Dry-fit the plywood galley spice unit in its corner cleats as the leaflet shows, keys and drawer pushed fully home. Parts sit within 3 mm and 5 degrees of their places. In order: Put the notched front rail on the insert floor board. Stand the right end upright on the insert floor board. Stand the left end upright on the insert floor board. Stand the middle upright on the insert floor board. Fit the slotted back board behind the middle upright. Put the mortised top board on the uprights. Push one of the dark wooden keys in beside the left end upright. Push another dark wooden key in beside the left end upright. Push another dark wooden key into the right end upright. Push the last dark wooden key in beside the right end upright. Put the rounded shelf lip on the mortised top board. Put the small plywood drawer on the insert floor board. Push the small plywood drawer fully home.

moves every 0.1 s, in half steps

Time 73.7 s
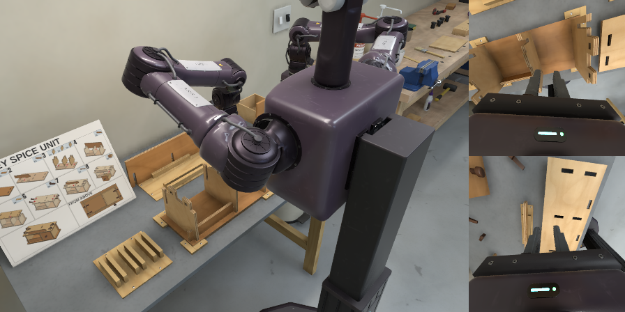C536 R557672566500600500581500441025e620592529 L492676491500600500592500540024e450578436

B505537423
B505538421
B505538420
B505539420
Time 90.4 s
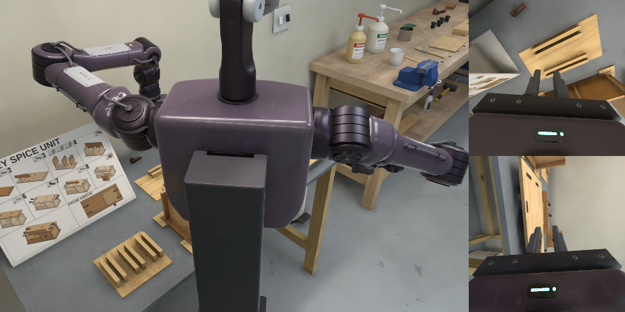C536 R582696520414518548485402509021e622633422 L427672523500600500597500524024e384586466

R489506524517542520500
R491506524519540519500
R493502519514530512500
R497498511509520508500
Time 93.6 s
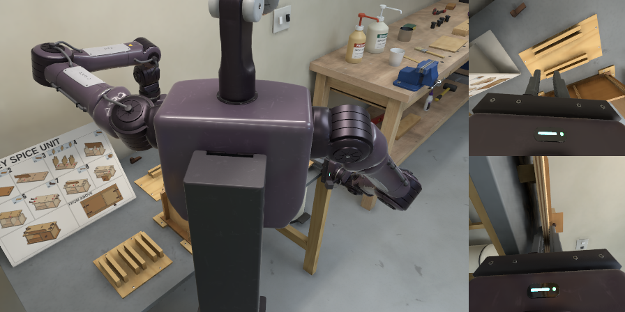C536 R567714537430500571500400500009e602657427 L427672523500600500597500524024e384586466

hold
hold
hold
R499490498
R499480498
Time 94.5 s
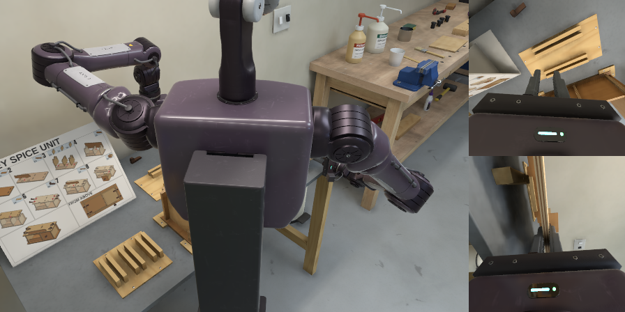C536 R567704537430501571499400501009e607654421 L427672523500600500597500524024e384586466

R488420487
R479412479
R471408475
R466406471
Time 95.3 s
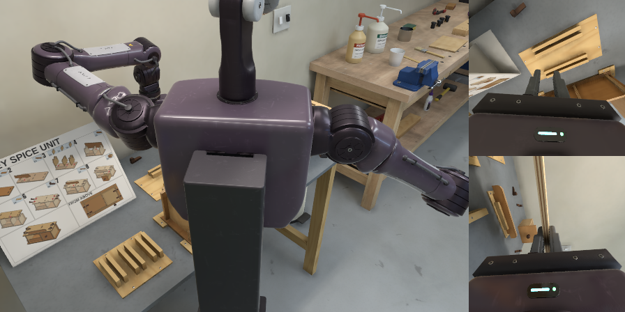C536 R553671525430501571499400501009e620640404 L427672523500600500597500524024e385585466

R426486437
R423492432
R420496430502498501500
R421496432
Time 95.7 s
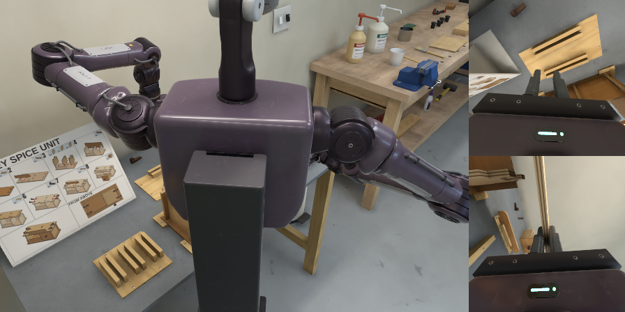C536 R536669510430501571499400501009e619639398 L427672523500600500597500524024e385585466

R423494434
R423494432e486516483
R421496432e482522482
R423498432e475528480
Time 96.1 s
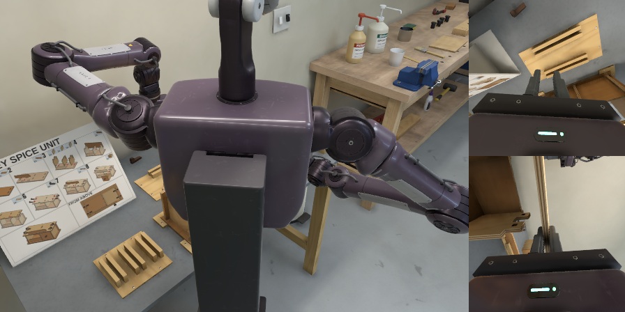C536 R518668496430501571499400501009e616643393 L427672523500600500597500524024e385585466

R423502432
R423508432
R423514434501498504500
R423518434
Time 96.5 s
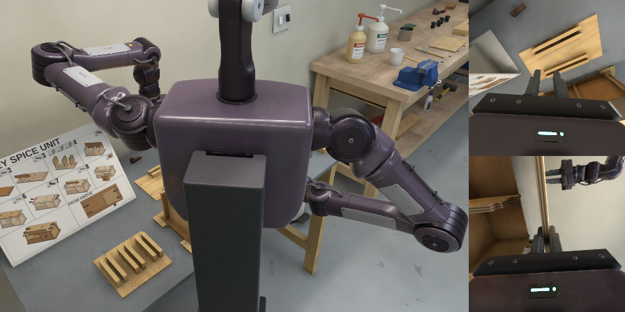C536 R501670481430500571500400500009e608650386 L427672523500600500597500524024e385585466

R431520438
R442520447
R465518467
R487516485
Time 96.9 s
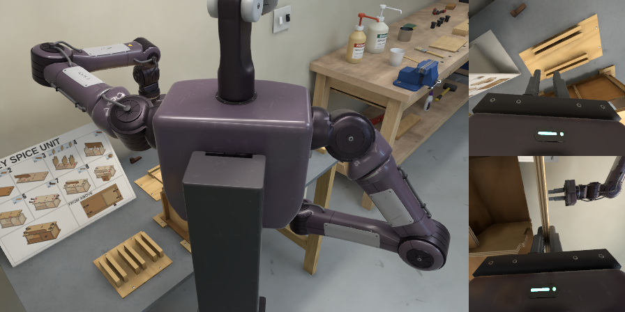C536 R488675470430500571501400500009e599656381 L427672523500600500597500524024e385585466

hold
hold
R501498498502500499500
R501498498
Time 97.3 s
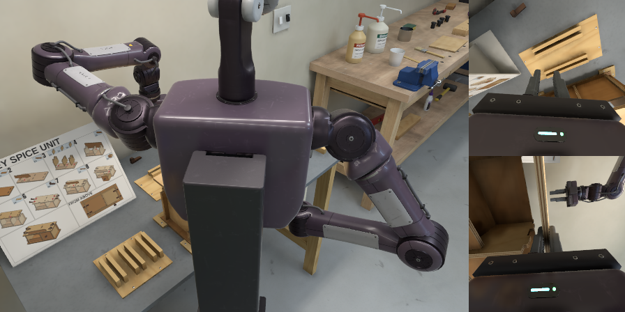C536 R488677470429500571500400500009e599656381 L427672524500600500597500524024e385585466

R501498498
R502502499
R502506499
R502506499
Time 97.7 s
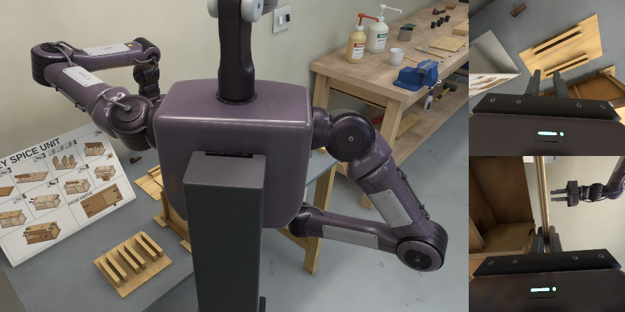C536 R488678470429500571500400500009e599656381 L427672523500600500597500524024e385585466

R502506499502500501500
R502506499
R501506498
hold
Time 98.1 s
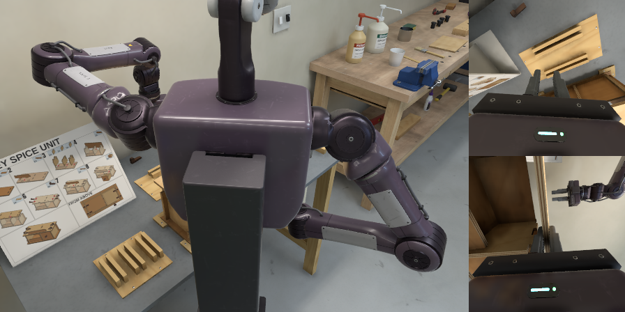C536 R488679470429500571500400500009e598657381 L427672523500600500597500524024e385585466

R499500496
hold
R501498496
R501498496
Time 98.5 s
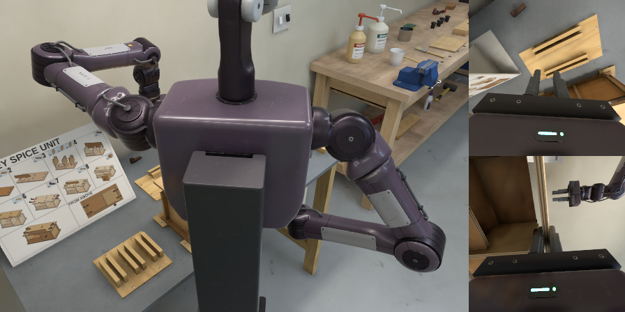C536 R488680470429500571500400500009e598657381 L427672523500600500597500524024e385585466

hold
hold
R502498499
R502500501
R503500503
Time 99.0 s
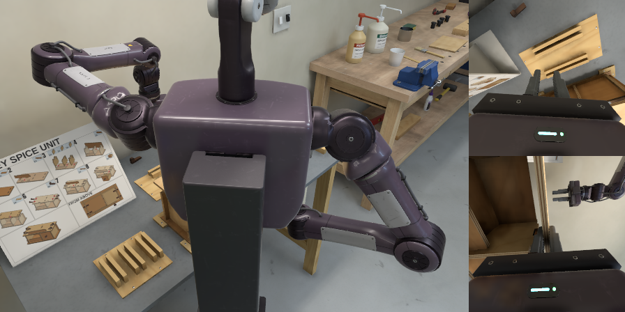C536 R488680470429500571500400500009e598657381 L427672523500600500597500524024e385585466

R504500499
R503500495
hold
R502500493
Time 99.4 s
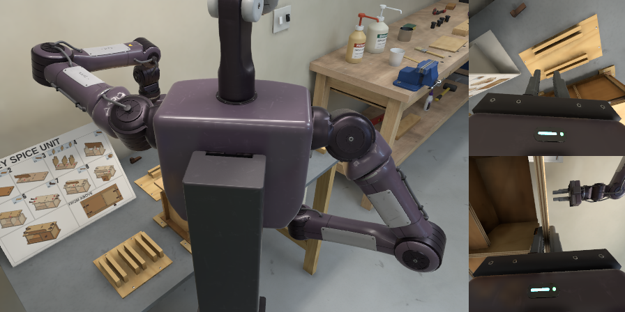C536 R488680470429500571500400500009e598657381 L427672523500600500597500524024e385585466

R503504495
R501506498
R502506499
R502508499
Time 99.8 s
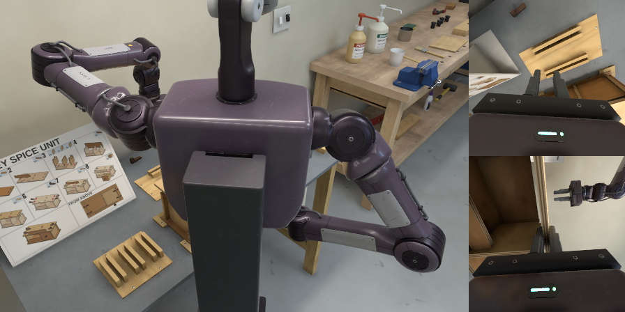C536 R488682470429500571500400500009e598657381 L427672523500600500597500524024e385585466

R502510499
R500508500
R501508498
R501508498
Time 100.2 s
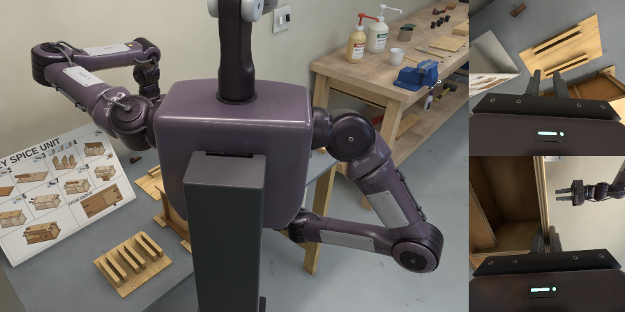C536 R488684470429500571500400500009e597658381 L427672523500600500597500524024e385585466

R501504498
R499498498
R499498496
hold
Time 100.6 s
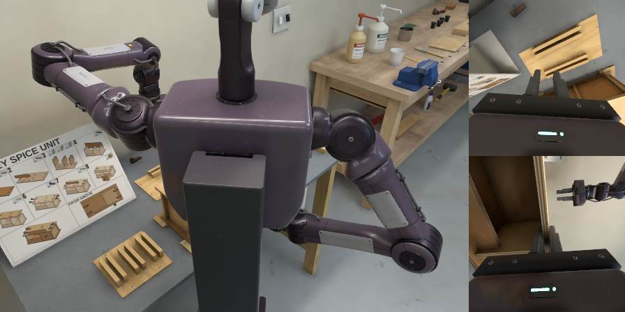C536 R488685470430500571500400500009e597658381 L427672523500600500597500524024e385585466

R501498496
R501498496
R501498498
R502498499
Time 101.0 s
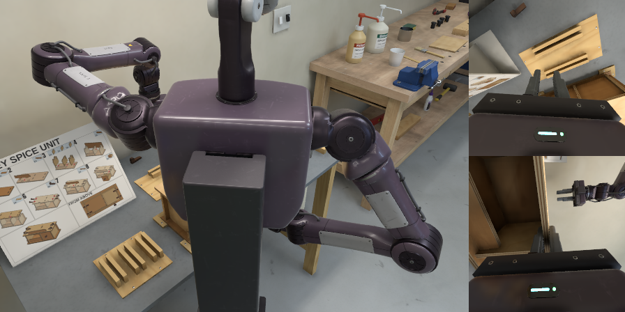C536 R488685470429500571500400500009e597658381 L427672523500600500597500524024e385585466

R502498501
R503500503
R502500499
R503500495
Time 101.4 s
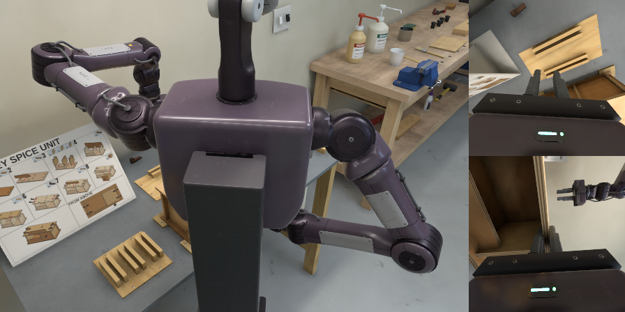C536 R488686470430500571500400500009e597658381 L427672523500600500597500524024e385585466

R502500493
hold
R501502496
R501506498
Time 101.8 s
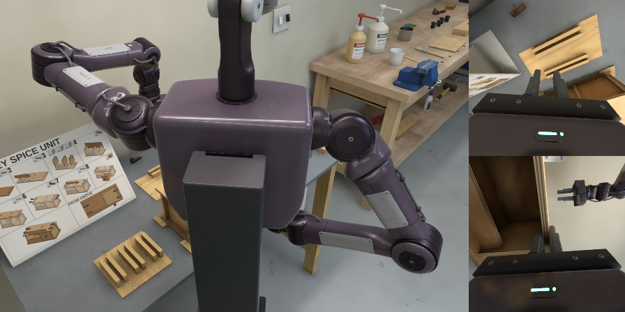C536 R488687470430500571500400500009e597658381 L427672523500600500597500524024e385585466

R501506498
R500506500
hold
hold
hold
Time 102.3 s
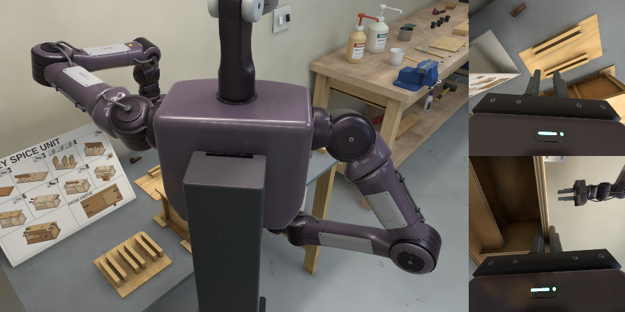C536 R488687470429499571501400499009e596659381 L427672523500600500597500524024e385585466

R501498498
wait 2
R501498498
R501500498500500500511
R501502498
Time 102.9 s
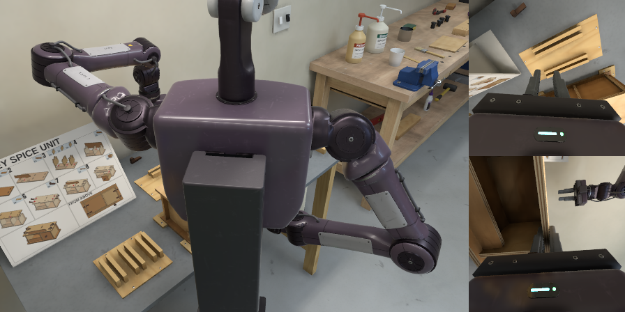C536 R488687470429500571500400500009e596659381 L427672523500600500597500524024e385585466

R503504497
hold
hold
hold
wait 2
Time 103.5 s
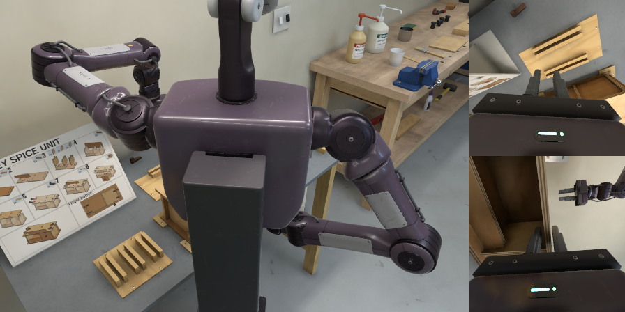C536 R488688470429500571500400500020e596659381 L427672523500600500597500524024e385585466

hold
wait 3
R510500491 L492508502500506500512
R521500479 L480520508501516502500
R533498465 L460538519499530504500
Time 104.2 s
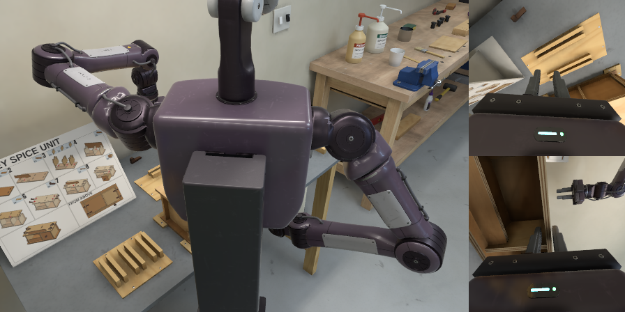C536 R491688467429500571500400500020e598657380 L423676525499600500599501515024e385586466

R541492456 L446554527500544506500
R536472466 L437562532500550508500
R524450482499498498500 L433566533502552508500
R523450499493490492500 L431566536504554507500e504538513
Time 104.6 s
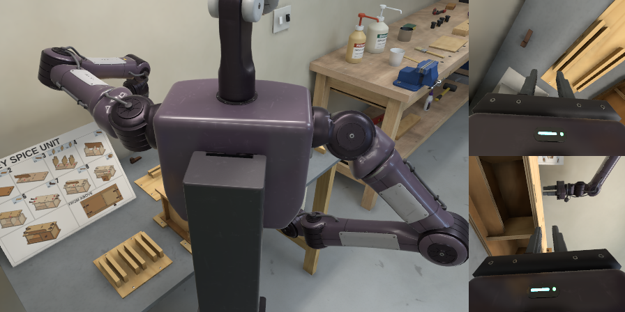C536 R498681461428502569498400502020e606647378 L409690533494600501597506477036e387590469

R532460515488480487500 L431566536504554507500e501546510
R546474528483466478500 L437562532504550505500e503538510
R559490534478458469500 L446552529504542505500e505530509
R567498536479456465500 L462536520504530505500e502524506
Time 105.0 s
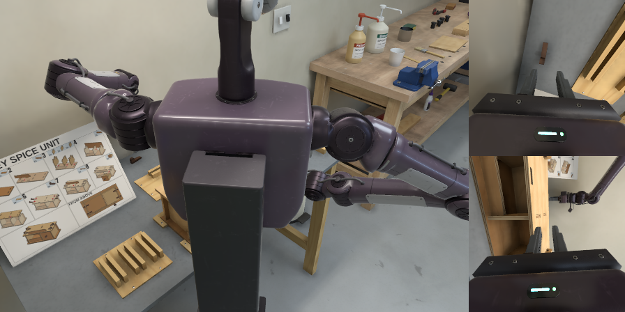C536 R507676467417522550481403511020e622631392 L396702539491599505584510447036e387598472

R571500535483454464500 L478520511503520503500e503518503
R573500532486454460500 L490506503
R573498532490456459500 L497500497
R573496534492458461500
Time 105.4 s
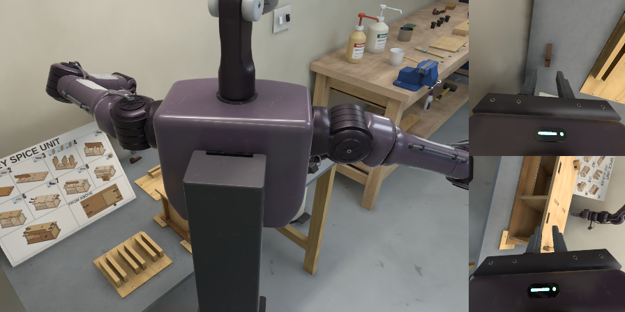C536 R525676476418555514445417508020e627623405 L393705541490599507579512440036e387600472

R572496537495456462500
R565496534498458465500
R557496529501464468500
R551496524501466470500e482490591
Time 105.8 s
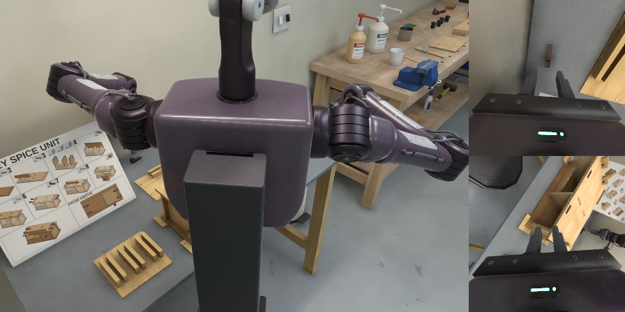C536 R538676484432573494427432493020e623630424 L394706541490599507579512440036e387600472

R544496522504466474500e494452581
R542496521505470475500e498430570
R544498522506474477500e497424557
R548496527509472476500e492422550
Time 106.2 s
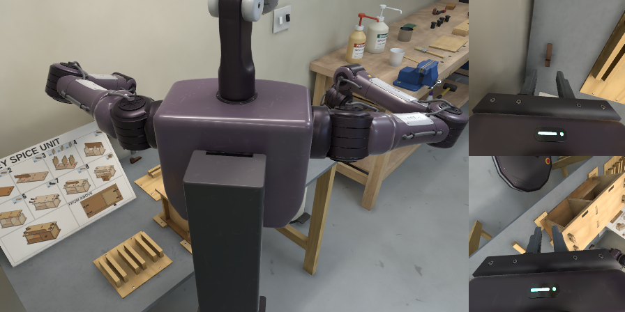C536 R550675490453586483419450470020e622616438 L393705541490599507579512440036e387600471

R556494533513468473500e485418555
R564494537514464471500e480414550
R574492542519460467500e479418540
R579490547525458465500e476430530
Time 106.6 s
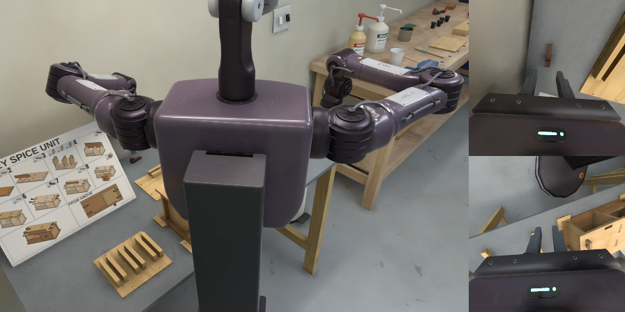C536 R565674500479597485423474442020e619598447 L393705541490599507579512440036e387601471

R575490546526458469500e481440519
R568490544525462473500e486450509
R550492533519472481500e490464503
R531496520513482488500e494480502
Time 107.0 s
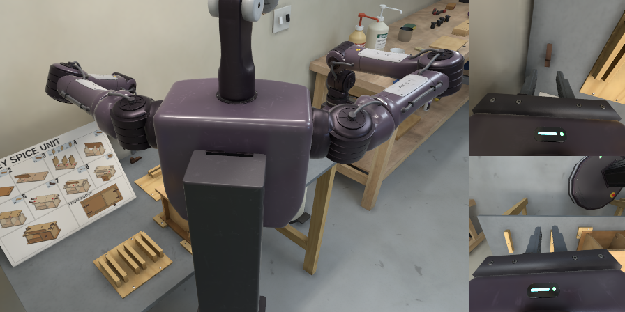C536 R578672508498600498438497422020e617587448 L393705541490599507579512440036e387600471

R515498508506490494500e495490504
R504498501
hold
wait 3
L503498497
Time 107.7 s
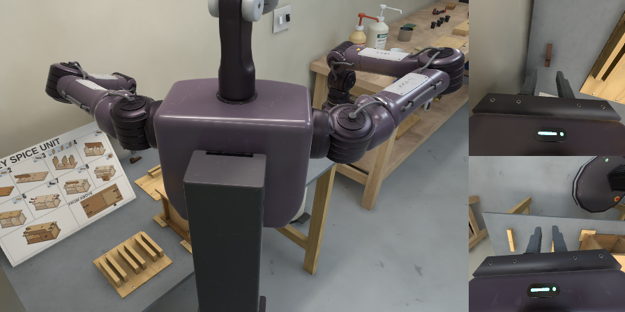C536 R579672509500600500440500420020e617585448 L393705541490599507579512440036e387600471

L505498496
hold
hold
L499506498
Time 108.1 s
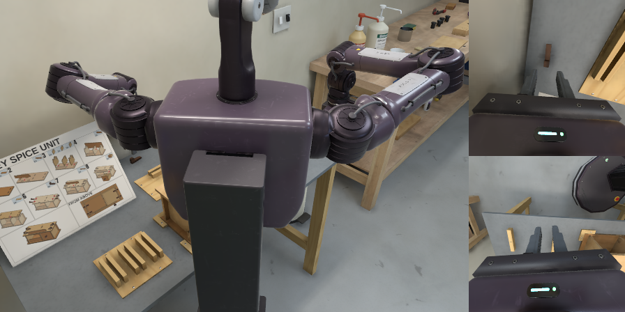C536 R579672509500600500440500420020e617585448 L394705541490599507579512440036e387600471

L498518499
L498534499
L498546501
L496548501
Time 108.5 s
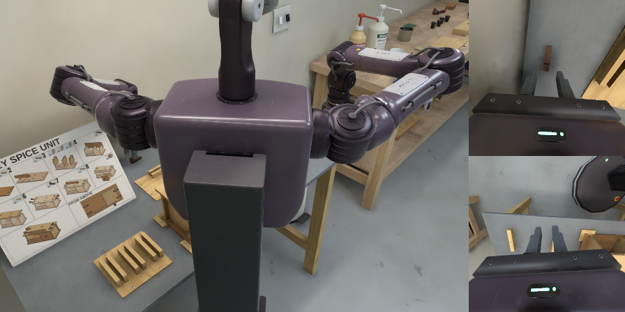C536 R579672509500600500440500420020e617585448 L393713541490599507579512440036e389604474

L496540501502500499464
L498526501
L499514498
hold
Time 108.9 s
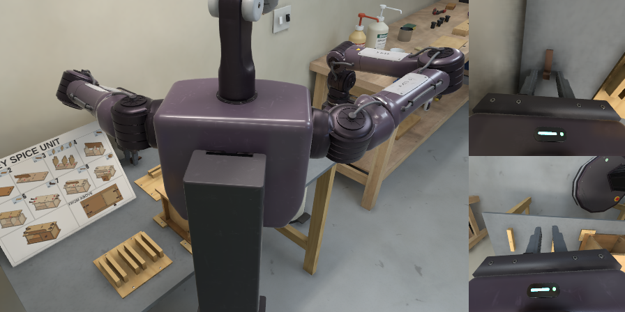C536 R579672509500600500440500420020e617585448 L392720542491599508579512440036e391607475

hold
L501498498
hold
hold
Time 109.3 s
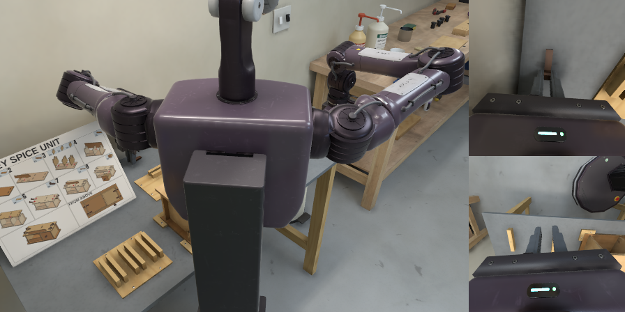C536 R579672509500600500440500420020e617585448 L393720542491599508579512440011e391607475

hold
L501490498
L503480497
L506464492
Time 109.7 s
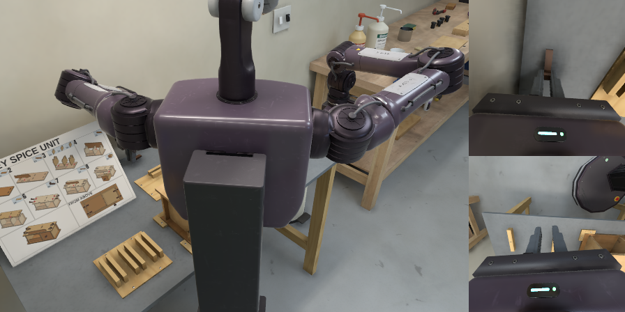C536 R579672509500600500440500420020e617585448 L393717542491599508579512440011e390607475

L513450481
L530440468
L545438455
L558446444e482474474
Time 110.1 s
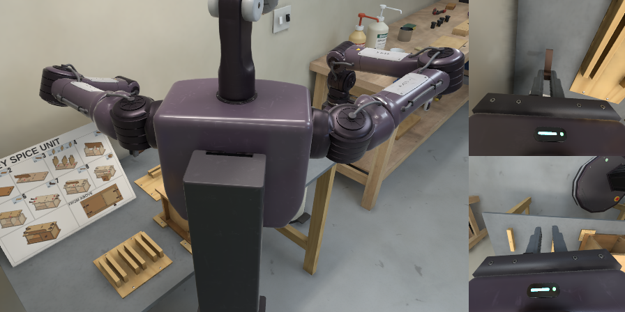C536 R578672509500600500440500420020e617585448 L400705534491599508579513440011e384601468

L569456439
L574462435
L576464433
L577466430
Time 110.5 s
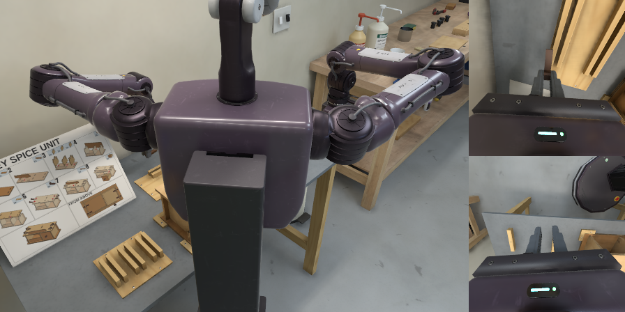C536 R579672509500600500440500420020e617586448 L417696520490599508579513440011e380598463

L576466433
L570468437
L562472443
L545480461
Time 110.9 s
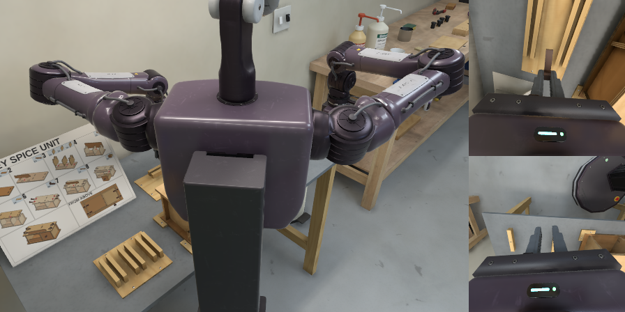C536 R579672509500600500440500420020e617586448 L430690508490599508579513440011e381597463

L528488477e511488515
L513494488
hold
hold
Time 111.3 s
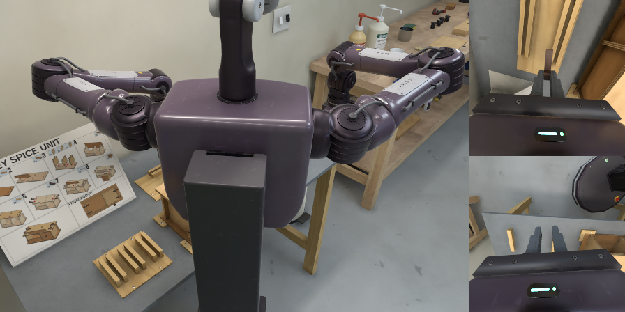C536 R579672509500600500440500420020e616585448 L434689505491599508579512440011e382595464

hold
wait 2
B500500502
B501498508
B501496517
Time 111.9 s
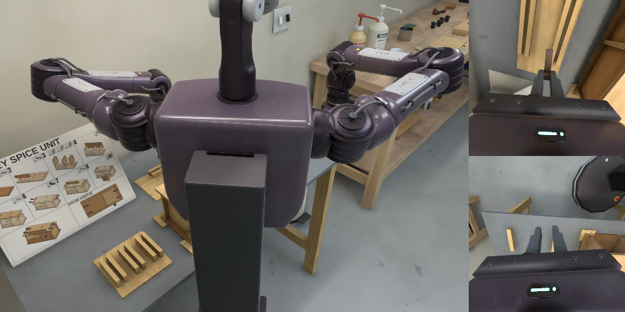C536 R578672510500600500441500419020e616585450 L433689505491599508580512441011e381595463

B502495526
B503494534
B503492543
B503490550
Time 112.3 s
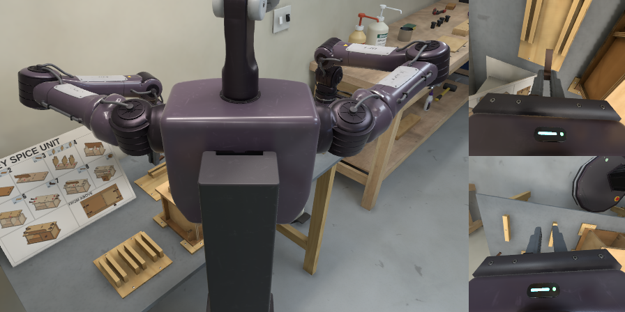C536 R569672519500600500449500414020e613585462 L425689499490599507586512450011e378595452

B504489556
B505488562
B506487568
B506486572
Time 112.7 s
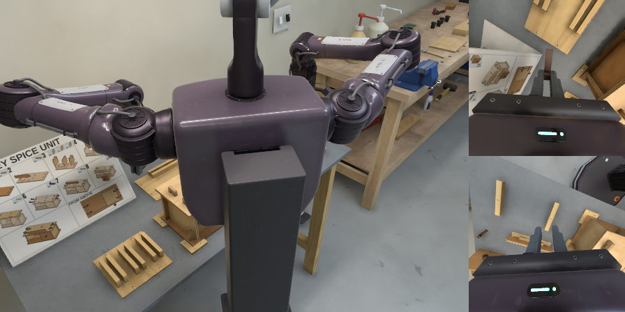C536 R550672532500600500467500406020e604585485 L413689485489599505594512467011e375595430

B506485575
B506485577
B507485579
B507485580
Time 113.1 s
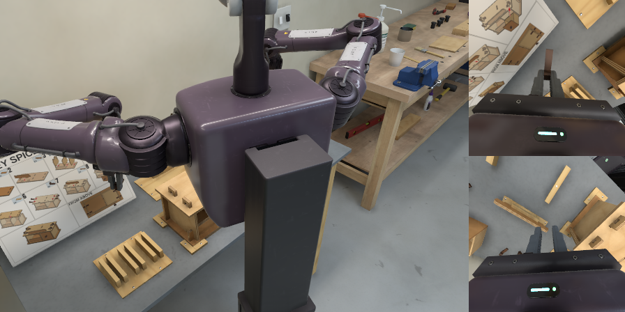C536 R523672543500600500490500400020e587585510 L402689464488599502599512490011e378595402

B506485578
B506485576
B506485574
B506486571
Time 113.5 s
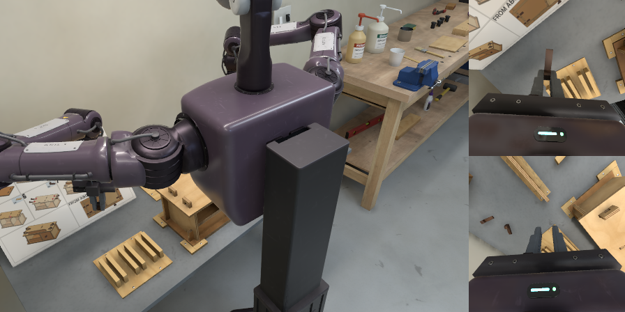C536 R495672547500600500514500401020e565585531 L395689442488599499598512514011e388595376

B505488566
B505489560
B504489554
B504490547
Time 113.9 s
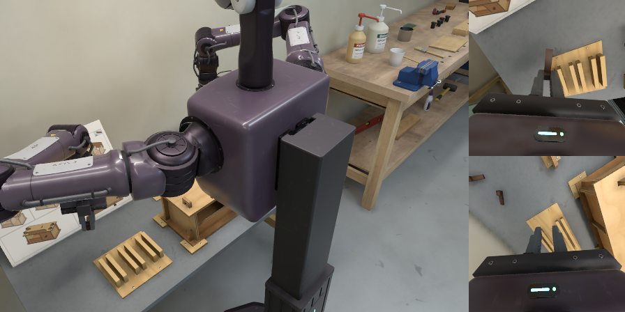C536 R472672546500600500533500406020e543585543 L394689424488599497594512532011e399595357

B503492539
B502494531
B502496523
B501498515
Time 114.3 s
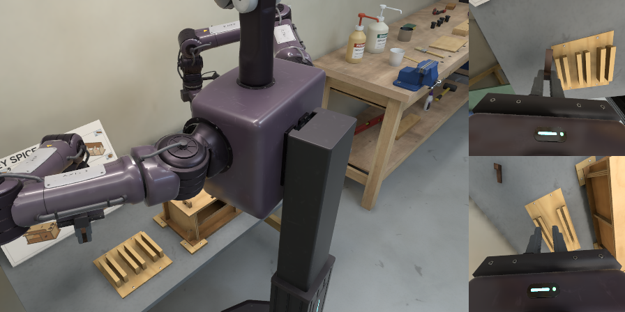C536 R460672543500600500542500409020e531585548 L395689414489599495590512542011e407595348

hold
hold
hold
hold
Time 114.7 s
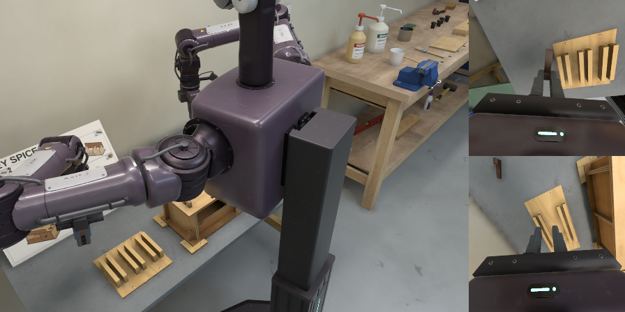C536 R459672543500600500543500410020e530585548 L395689413489599495590512543011e407595347

hold
hold
hold
L512496507500508500500
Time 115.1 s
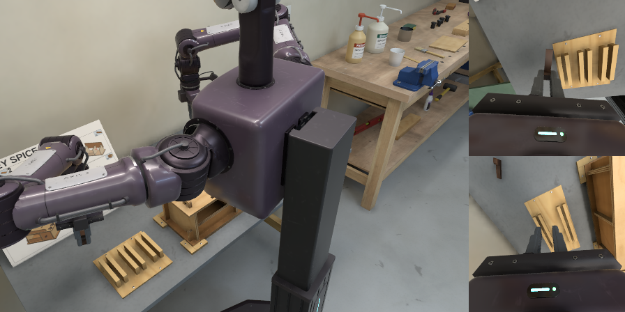C536 R458672543500600500543500410020e530585548 L395689413489599495590512542011e407595347

L526490517501520498500
L544484535501534498500
L561478550501548496500
L573476555500556494500e480478552
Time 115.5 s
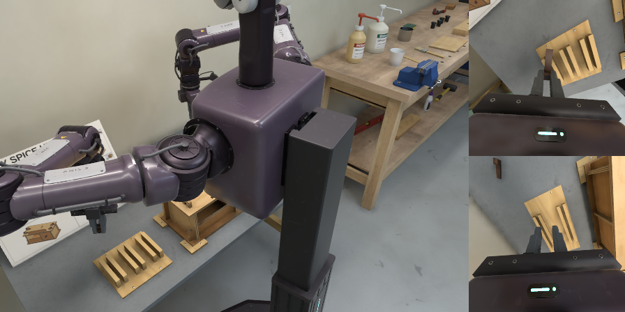C536 R459672543500600500543500410020e530585548 L406685422491600499599509513011e405594352

L576476558500560494500e482462564
L576474558500560494500e485460574
L578474558498560494500e485470582
L579474559498560494500e490470589
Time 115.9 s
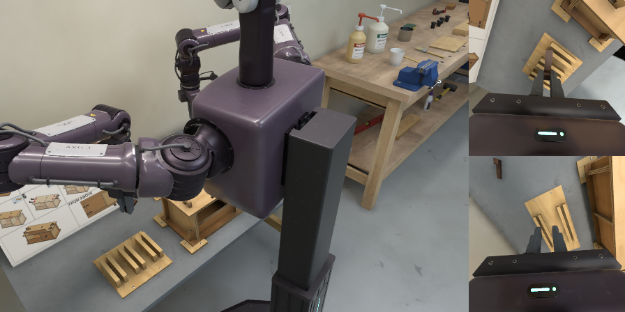C536 R459672543500600500543500410020e530585548 L421680434495600501596506472011e401586368

L576476558498560492500e502456594
L570480552496556495500e509458591
L562488544497550497500
L542508529499534496500
